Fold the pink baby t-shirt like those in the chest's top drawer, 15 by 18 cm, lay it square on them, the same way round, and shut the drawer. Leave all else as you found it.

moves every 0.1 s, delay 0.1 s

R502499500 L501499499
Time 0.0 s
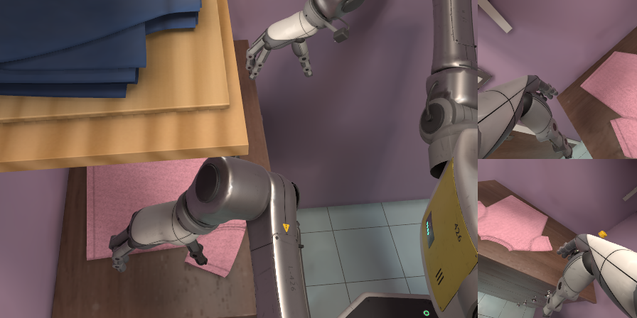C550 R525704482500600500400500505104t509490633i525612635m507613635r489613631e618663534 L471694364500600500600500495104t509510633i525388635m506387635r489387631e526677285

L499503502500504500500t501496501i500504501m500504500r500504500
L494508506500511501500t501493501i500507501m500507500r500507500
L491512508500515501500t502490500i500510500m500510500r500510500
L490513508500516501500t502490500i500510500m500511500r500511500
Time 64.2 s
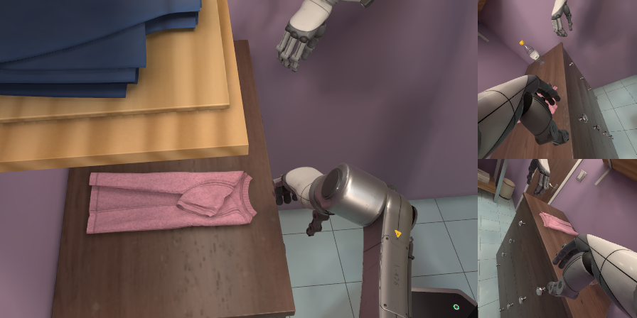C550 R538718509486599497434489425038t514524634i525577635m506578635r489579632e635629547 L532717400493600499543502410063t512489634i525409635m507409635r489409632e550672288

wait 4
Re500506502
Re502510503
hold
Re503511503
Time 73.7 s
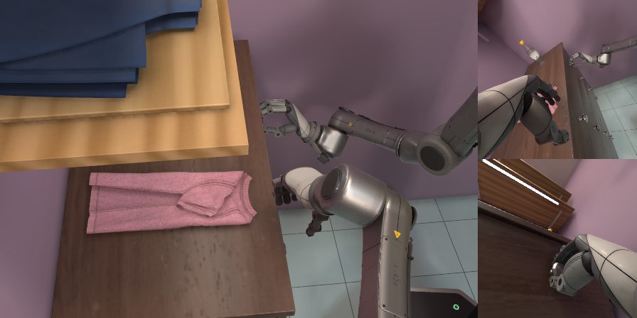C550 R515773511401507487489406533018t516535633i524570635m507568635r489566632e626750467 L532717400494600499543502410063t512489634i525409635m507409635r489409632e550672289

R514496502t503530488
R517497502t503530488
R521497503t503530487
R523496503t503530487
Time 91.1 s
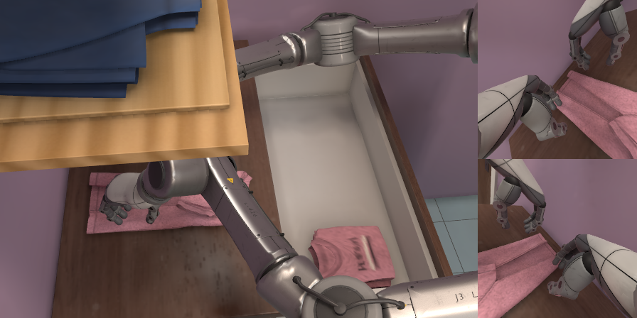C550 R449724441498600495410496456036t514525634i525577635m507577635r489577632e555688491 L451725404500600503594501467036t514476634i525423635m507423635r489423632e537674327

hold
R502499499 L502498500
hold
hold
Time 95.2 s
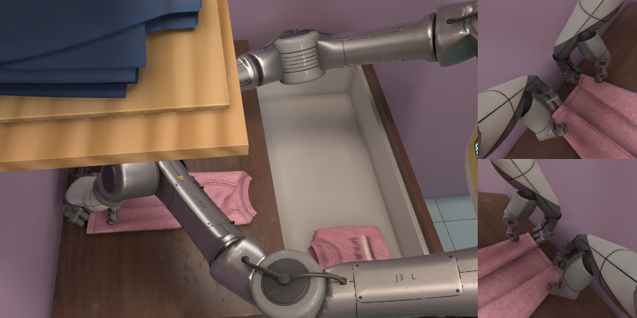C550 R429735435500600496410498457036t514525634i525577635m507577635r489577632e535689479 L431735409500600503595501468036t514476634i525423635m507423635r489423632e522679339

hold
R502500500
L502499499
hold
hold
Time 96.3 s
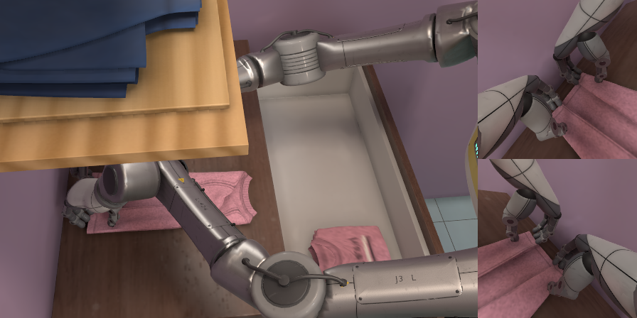C550 R429736435500600496410498457036t514525634i525577635m507577635r489577632e535690479 L431736409500600503595501468036t514476634i525423635m507423635r489423632e522679339

hold
R502501500 L502502499
R502504500 L502505499
R502506499 L502506500
R502506499 L502506500
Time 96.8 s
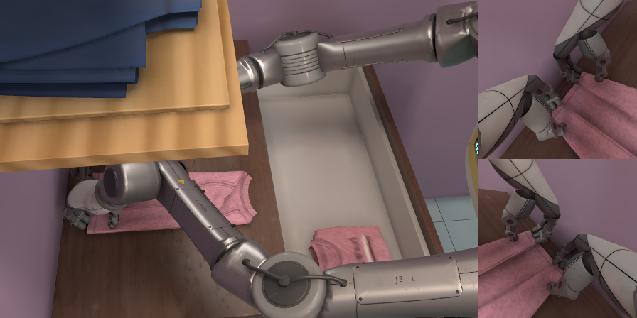C550 R429738435500600496410498457036t514525634i525577635m507577635r489577632e535690479 L431738409500600503595501468036t514476634i525423635m507423635r489423632e522680339

R502506499
R502505499500500499500 L502502499
R501504499
R501503500 Lt500501501m500499501
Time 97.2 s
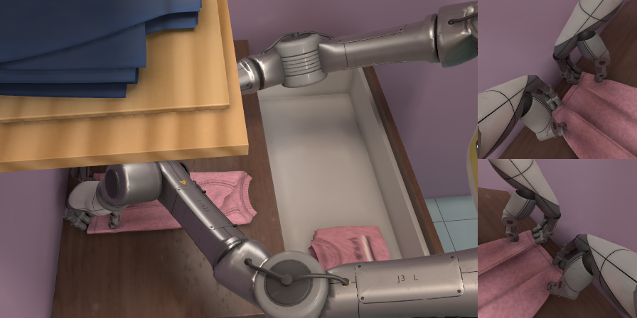C550 R429738435500600496410498457036t514525634i525577635m507577634r489577632e535691478 L431738409499600503595502468036t514475634i525423635m507423635r489423632e522681340

R502503500m500501502
Rt500499501 Lt500501501
Li501499501
R502503500m500502501 Lt500502500
Rt500499500
R502503500
Lt500502500i500499500
Rm500502501
Lt500502500
Rm500503501
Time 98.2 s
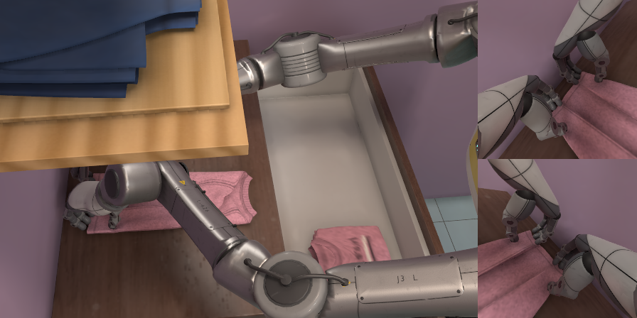C550 R429738435500600496410498457036t514524634i525577635m506577635r489577632e535690478 L431738409499600503595502468036t514476634i525423636m507423635r489423632e522681340

Lm500498501
R503503500t501504500i500496500m500497501r500496500 L502502500t500497500i500504500m500503500r500504500
R504503500t501505500i500495500m500496500r500494500 L503502500t501496500i500506500m500505500r500506500
R505503500t501505500i500495500m500495500r500494500 L505502500t501496500
R506503500t501505500i500495500m500495500r500494500 L506502500t501496500i500506500m500505500r500506500
R506502500t501504500i500495500r500494500 L505502500t501496500i500506499m500505500r500506500
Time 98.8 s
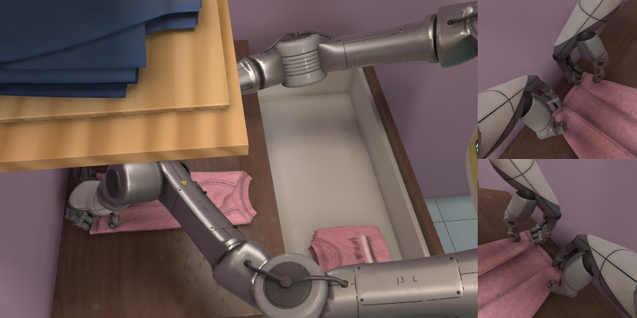C550 R430738435500600496410498457027t515529634i525572636m506573635r489572632e535691479 L432738409499600503595502468028t515472634i525428636m507428635r489428632e522681339

R505502499t501504500i500494500m500496501r500494499 L505503500i500506499r500506500
R505503499t501504500i500494500m500496501r500494499 L506503500t501496500i500506499m500504500r500506500
R506503500t501504500i500494500m500496501r500494500 L506502500i500504500m500504500r500506500
R506503500t501504500i500494500m500496500 L505503500t500497500i500504500m500504500r500506500
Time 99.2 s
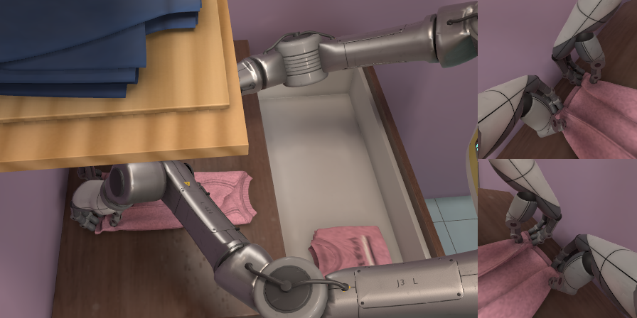C550 R431738435500600496410498457016t516534634i525565636m506568635r489564631e536692480 L433738410499600503595502468018t516468634i525435635m507433635r489436632e522681338

R506504500t501504500i500494499m500496500r500495500 L505503500t501497500i500504500m500504500r500506500
Rt501504500i500494499m500496500r500494500 L505503500t501496500i500504500m500504500r500506499
Rt501504500i500494500m500496501r500494500 Li500504500m500504500r500506499
Rt501504500m500497501r500494500 Lt501496500i500505500m500504500r500506500
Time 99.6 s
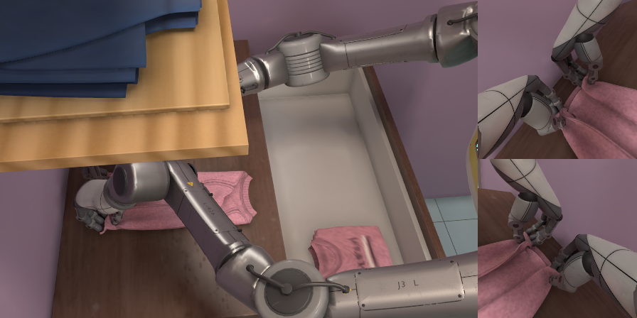C550 R433738435500600496410498457007t516538634i525559635m506563635r489558632e537693481 L435738410499600503595502468011t516464634i525438635m507437635r489443631e523682337

R502503500t501505500i499494499m500496500r500494499 Lt501496500i500505500m500505500
Rt501506500i499493498m500501500 Lt501495500i499506500m500505500r500503500
Rt501504499i499496499m500499500r500499500 Lt501494500i499506499m500505500
Rt501512496i498491497m500497499r500499500 Lt500498500i499507499m500500499
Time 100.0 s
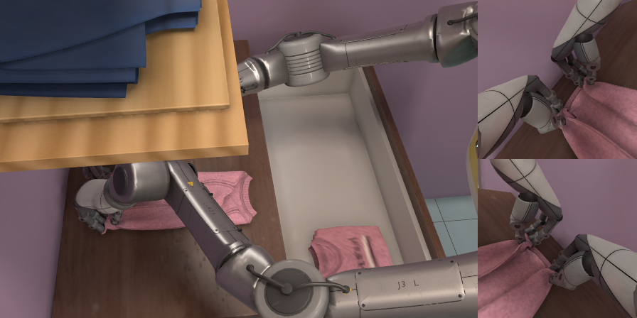C550 R433738435500600496410498457004t516539636i526557636m506562635r489552631e537693481 L435738410499600503595502468006t516463635i525442636m507440636r489448632e523682337

Rt502520492i497487495m500494498 Lt501492498m500503499
Rt503525491i496484494m500493498 L501503499t502484495i498509497m499505498
R502503501t503525491 Lt503476492i497512495m499508498
Rt503524491 Lt503476491i497513494m499507497
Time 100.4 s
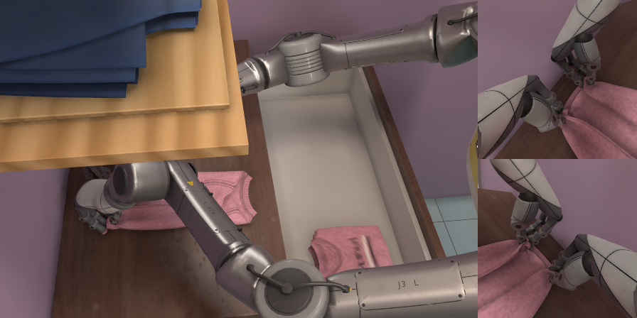C550 R433738435500600496410498457002t517540635i526556636m507560635r489552631e537693481 L435738410500600503595501468000t517461635i525445636m506443635r489448631e523682337

Rt503525491m499494498 Lt503477491m500505498
Rt503525490 Lt502477491i496514494m500505498
Rt503525490 Lt502478491
Rt503525490m500494497 Lt502478492
Rt503525490 Lt502478492
Rt503525491 Lt502478492
R502502500t503525491 L502502499t502478491
R503499500500500501500t503525491 L503499499501500501500t502478491
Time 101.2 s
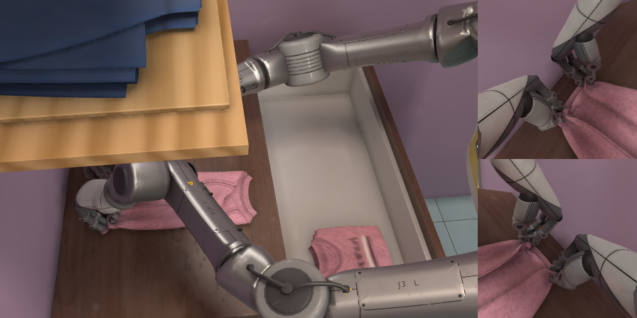C550 R433738435500600496410498457002t517540635i525556636m507560635r489552631e537693482 L435738410500600503595501468000t517458634i527445636m506445635r489449631e523682337

R504495501t503525490 L504495499t502478491
R505492501500500502500t503525490 L505492499500500502500t502478491
R506490500t503525490 L506490500t502478491
R507490499500500502500t503525490 L506490500500499502500t502479491
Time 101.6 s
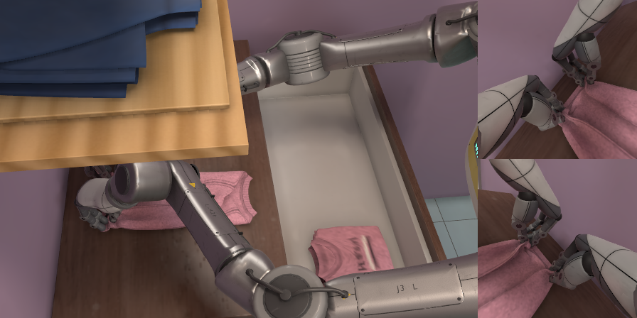C550 R434737435498600496410497457002t517540635i525556636m507560635r489551631e538694484 L435737410498600504595503468000t517458634i527445636m506445635r489449631e523682335

R506490500t503525490 L505489499500499502500t502479491
R505491500500500502500t503525490 L505490499500500502500t502479491
R504490499t503525490 L505491500500501502500t502479491
R505491499500500502500t503525490 L505491500500500502500t502479491
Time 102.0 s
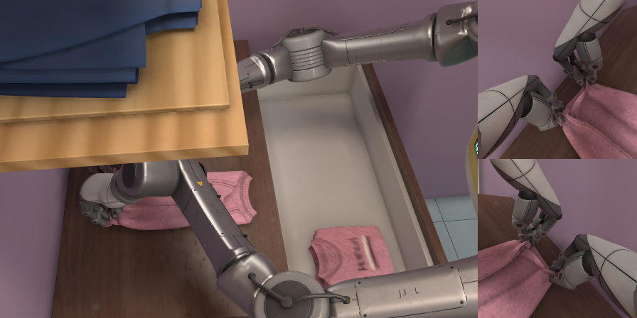C550 R435733435496600496410494457002t517540635i525556636m507560635r489551631e539694487 L437733410495600503595506468000t517458634i527445636m506445635r489449631e523681332

R505491499t503525490 L505491499t502479491
Rt503525490 Lt502479491
Rt503525490 Lt502479491
Rt503525490 Lt502479491
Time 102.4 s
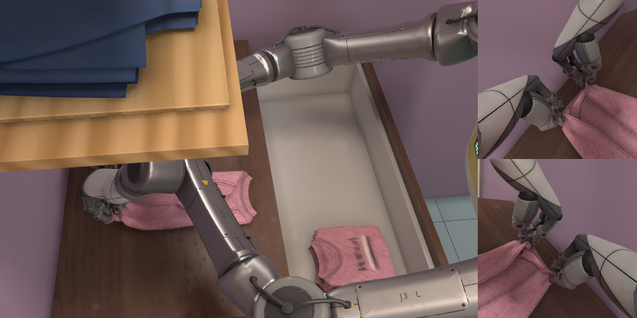C550 R437730435494600496410493457002t517540635i525556636m507560635r489551631e540694488 L438730410493600503595507469000t517458634i527445636m506445635r489449631e523681330

R501499500t503525490 Lt502479491
Rt503525490 Lt502479491
Rt503525490 Lt502479491
Rt503525490 Lt502479491
Rt503525490 Lt502479491
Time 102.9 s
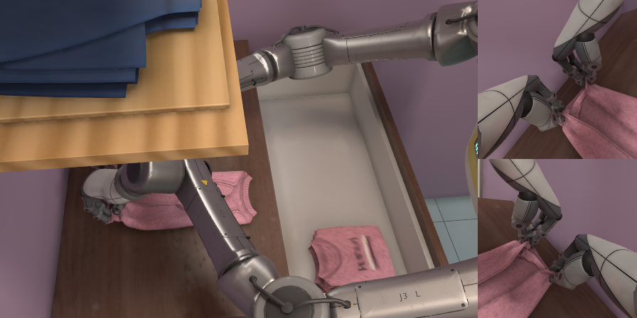C550 R437730435494600496410493457002t517540635i525556636m507560635r489551631e540694488 L438730410493600503595507468000t517458634i527445636m506445635r489449631e523681331

Rt503525490 Lt502479491
Rt503525490 Lt502479491
Rt503525490 Lt502479491
Rt503525490 L502499500500500501500t502479491
Rt503525490 Lt502479491
R501499499t503525490e498492502 L501499499t502479491
Rt503525490e495481508 Lt502479491
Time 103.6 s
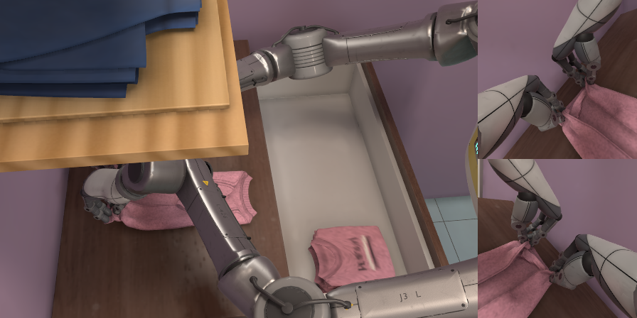C550 R437730435494600496410493457002t517540635i525556636m507560635r489551631e540694488 L438730410493600503595508468000t517458634i527445636m506445635r489449631e523681330

Rt503525490e494474512 Lt502479491
Rt503525490e493472511 Lt502479491
Rt503525490e493472509 Lt502479491
Rt503525490e494474506 Lt502479491
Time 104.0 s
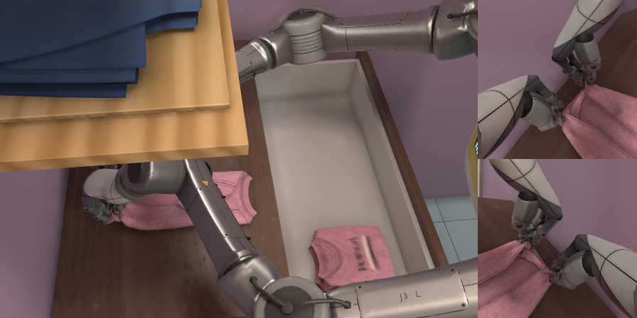C550 R436730435494600497410493457002t517540635i525556636m507560635r489551631e538685494 L438730410493600503595508468000t517458634i527445636m506445635r489449631e523681330

Rt503525490 Lt502479491
Rt503525490 Lt502479491
Rt503525490 Lt502479491
Rt503525490 Lt502479491
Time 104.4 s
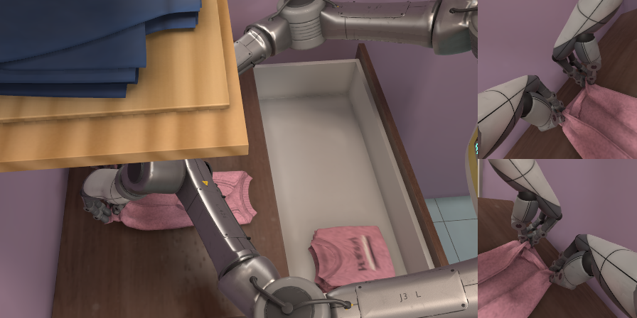C550 R436730435494600496410493457002t517540635i525556636m507560635r489551631e537678496 L438730410493600503595508468000t517458634i527445636m506445635r489449631e523681330

Rt503525490 Lt502479491
R503497499500500501500t503525490 L503497499t502479491
R508490499500501503500t503525490 L508490500500500502500t502479491
R513484500500501504500t503525490 L513484500500500503500t502479491
R516481500500500504500t503525490 L516482500500500504500t502479491
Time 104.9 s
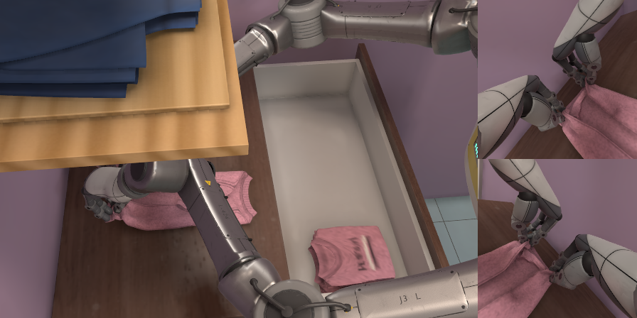C550 R438728435491600496410490458002t517540635i525556636m507560635r489551631e538679498 L440728410491600503594510469000t517458634i527445636m506445635r489449631e523681329

R515481500500500504500t503525490 L515482500500500504500t502479491
R514482499500500504500t503525490 L514482500500500503500t502479491e499494493
R514484500500500504500t503525490 L515484500500500503500t502479491
R517487500499500504500t503525490e507498512 L517486500499500504500t502479491
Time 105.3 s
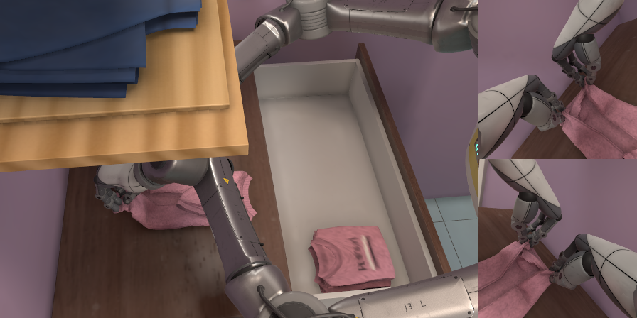C550 R444720435485599496411485458002t517540635i525556636m507560635r489551631e542678505 L445720411485599503594515469000t517458634i527445636m506445635r489449631e523680324

R520489500499500504500t503525490 L520489501499500504500t502479491
R522489500500500504500t503525490 L521489501500500504500t502479491
R522490501500500504500t503524490 L522490500500500504500t502479491
R521490500500500504500t503524490 L521490500499500505500t502479492
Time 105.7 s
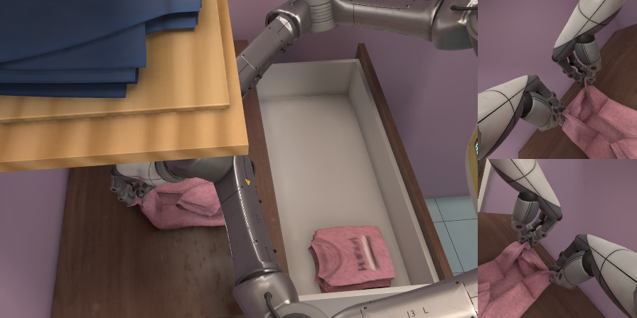C550 R451715436478598496412479458001t517540635i525556636m507560635r489551631e546679511 L453715411479598503593521469000t517457634i527445636m506445635r489449631e524680320

R521492500500500504500t503524491 L521491500499500505500t502479492
R521494500500500505500t503524491 L521495501500500504500t502479491
R521498500500500505500t503524491 L521498501500500504500t502479491e502504496
R521500500499500504500t503525491 L521500501499500504500t502479491
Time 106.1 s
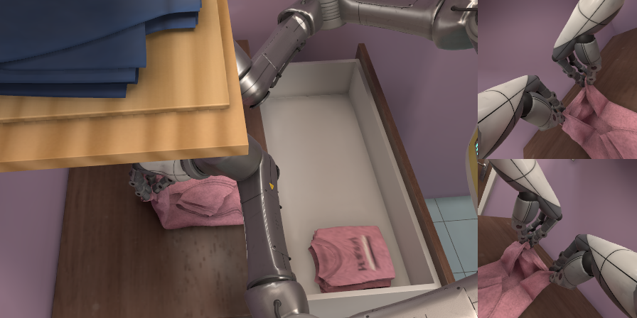C550 R460712436471596495413472459001t517540635i525556636m507560635r489551631e552681517 L462713412472596502591527469000t517457634i527445636m506445635r489449631e525682318

R521500501499500504500t503524491 L521499500499500504500t502479491
R521500501500500504500t503524490 L522500501500500504500t502479491
R521501500500500504500t503524490 L521501501500500505500t502479491
R521504499500500505500t503524490 L521504500500500505500t502479491
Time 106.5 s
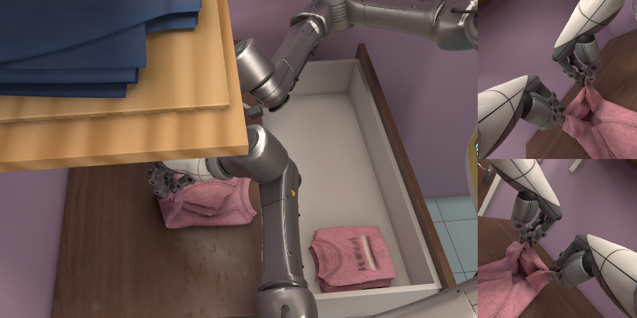C550 R468713437465594495415466459001t517540635i525556636m507560635r489551631e558686521 L470713412465594502589533469000t517457634i527445636m506445635r489449631e526685316

R520507500500500505500t503524491 L519507500499499504500t502479491
R519508500500500504500t503524491 L519509500499499504500t502479492e504509501
R518509500500500504500t503524491 L519508501500500505500t502479492
R519509500500500505500t503524491 L519508500500500505500t502479491
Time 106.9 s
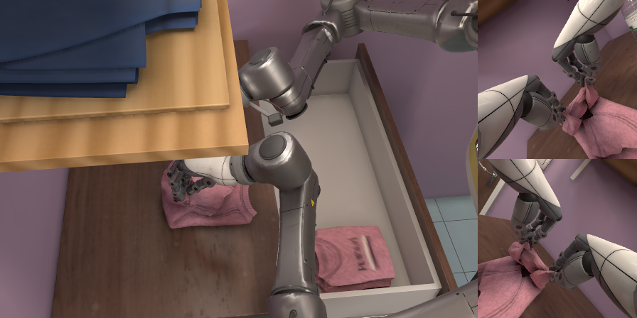C550 R476715437459591495418460459001t517540635i525556636m507560635r489551631e565692523 L478716413459591501587539469000t517457634i527445636m506445635r489449631e528690316

R519509500500500505500t503524491e515514504 L519509500500500504500t502479491
R516509500500500504500t503524491 L516509500499500504500t502479491
R514510500500500503500t503524491 L514510500499500503500t502479491
R513510499500500503500t503524490 L513510500500500503500t502479492
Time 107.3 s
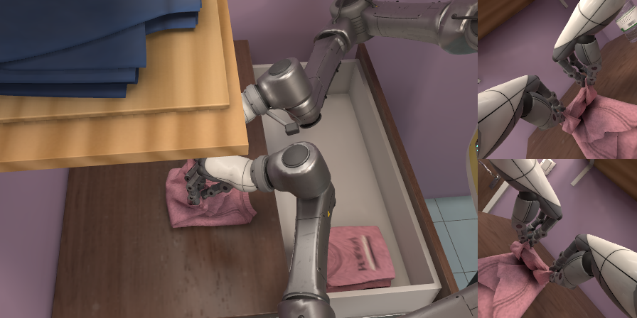C550 R482719438453588494420455460001t517540635i525556636m507560635r489551631e572698525 L484720413453588501584545469000t517457634i527445636m506445635r489449631e530695316

R513510499500500503500t503524490 L513510500500500503500t502479492
R513510500500500503500t503524491 L513510500500500503500t502479492e504507501
R513510500500500503500t503524491 L512509500500500503500t502479491e503506501
R511509499t503524491 L511509499t502479491e503505501
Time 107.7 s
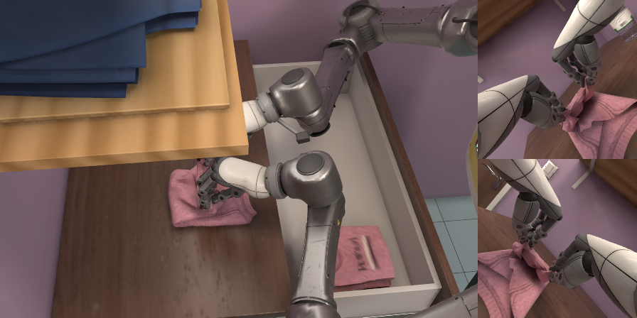C550 R487724438449586494422451460001t517540635i525556636m507560635r489551631e578704526 L489724414449586501582548469000t517457634i527444636m506444635r489449631e533699317

R508508499500500502500t503524491 L509508499500500501500t502479491e504507501
R507508499t503524490 L507508499500500501500t502479491e504507502
R507508499500500501500t503524490 L507508499500500502500t502479491e503506502
R507507499500500502500t503524491 L507507500500500502500t502479492
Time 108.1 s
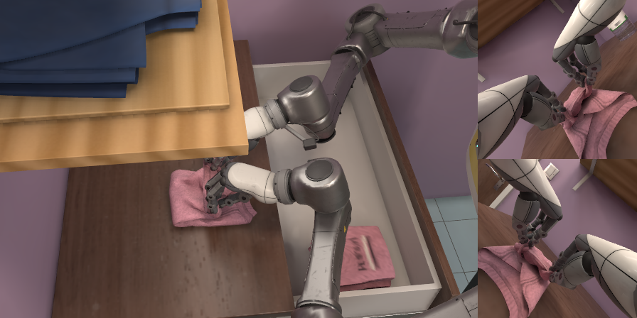C550 R491728438447585494424450460001t517541635i525556636m507559635r489551631e583708525 L492728414447585500581550469000t517457634i527444636m506444635r489449631e534702317

R507506499t503524491 L507507500t502479492
Rt503524491 Lt502479491
Rt503524491 Lt502479491m500506497
Rt503524490 Lt502479491
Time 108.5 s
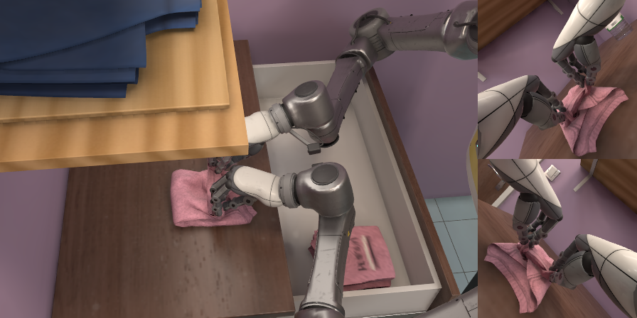C550 R492730438446584494425448460001t517541635i525556636m507559635r489551631e586711525 L494730414446584500580551469000t517457634i527444636m506444635r489449631e535704317

R501500500t503524490 Lt502479491
Rt503524490 L501499499500500501500t502479491
Rt503524491 Lt502479491
R501499499t503524491 Lt502479491
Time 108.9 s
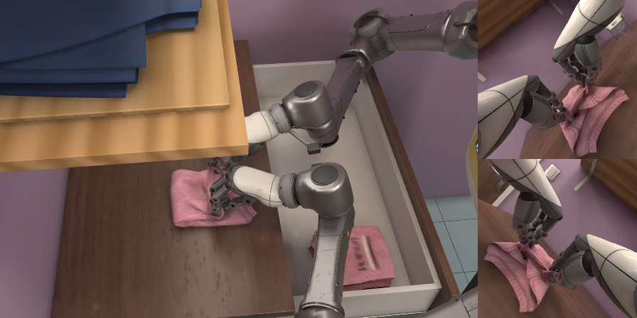C550 R492730438446584494424448460001t517541635i525556636m507559634r489551631e586711525 L494730414446584500580552469000t517457634i527444636m507444635r489449631e535704317

R500499499t503524491 Lt502479492
Rt503524491 Lt502479492
Rt503524490 Lt502479491
Rt503524490 Lt502479491
Rt503524491 Lt502479491
Rt501517493i498491496m500499499r500506501 L501499499500500499500t501486495i496508497m499500499r500494501
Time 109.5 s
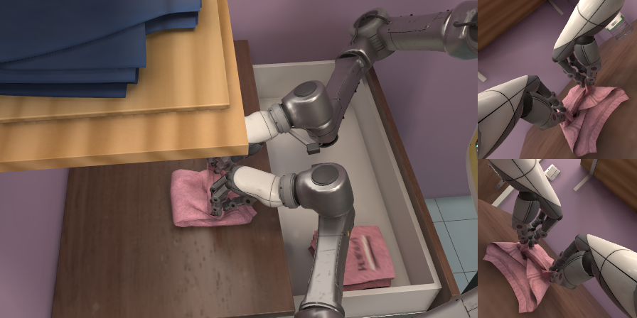C550 R492730438446584494424448460001t517541635i525556636m507559634r489551631e586711525 L494730414446584500580552469000t517457634i527444636m507444635r489449631e535704317

R501500499500500499500t498496499i501513502m500514502r499522502 Lt498507500i499489501m500486501r500484502
R502500499500500498500t496475500i501526501m500522501r500534502 L501500498500500499500t495527500i501469501m500473501r500466501
R502500499500500498500t495469500i500529499m500526500r500533500 L501500498500499498500t495533500i500468499m500470500r500465500
Ri498520498m500519499r500519498 L501500498i499477498r500477498
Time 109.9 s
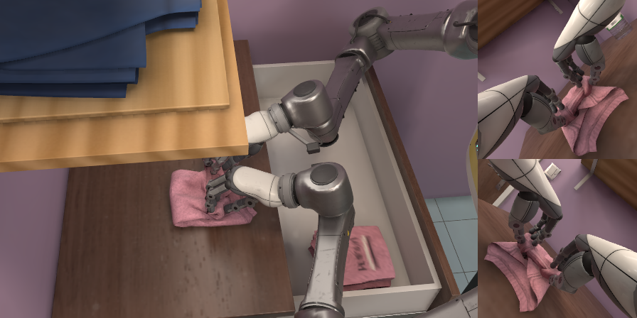C550 R492731438447585494423450460030t515529635i526573638m507576636r488577634e586710525 L494730414447585500581550469029t515471635i527426638m507426636r489425633e535704317

R501499498500500499500i499512498r500509498 L501500499500500498500i498490498m500489499
R501499498500500498500m500504500 Lr500498499
R502500498500500498500t500499500 L501500498500500498500t500501500
R501499499500500495500 L500499498501500496500
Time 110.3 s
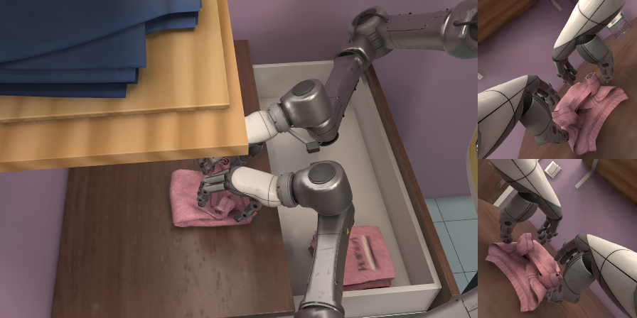C550 R492731438449586494422451460063t512511634i525590636m507590635r488591632e585710525 L494731413449586500582548469063t512489634i525410635m507410635r489409631e535704317

R500498500500500492500 L499498498501500492500
R498497500499499490500 L499497498502501490500
R498497500499499489500 L499497498502501490500
R498496500500499489500 L498497498502500490500e496491496
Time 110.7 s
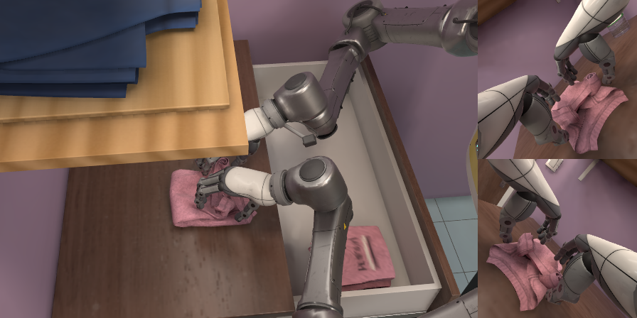C550 R492731438460591493417460460064t512511634i525591636m507590635r489592632e581705527 L494731413460592502587539469064t512489634i525409635m507409635r489409631e535703316

R498496499500500490500 L498497498502500489500
R498497500500500490500 L498497498502501489500
R498497500499499489500e484477502 L498497498502501490500
R497497500499499489500 L498497498502501490500
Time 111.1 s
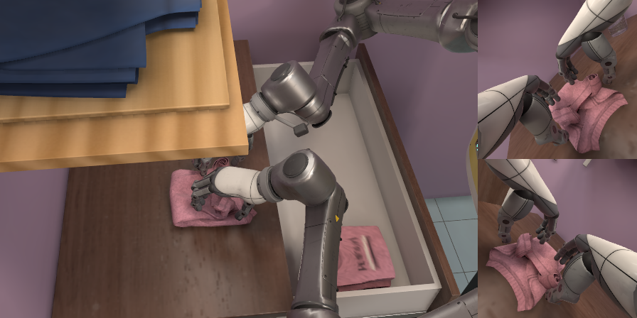C550 R492731439474596492413474459064t512511634i525591636m507590635r489592632e574697528 L493730413475597504592525469064t512489634i525409635m507409635r489409631e534700315

R497498500500499488500 L497499498502501489500
R497500499500499488500 L496500497502501488500
R496499499499499488500 L496500497502501488500
R496499500499499488500 L496499497502501489500
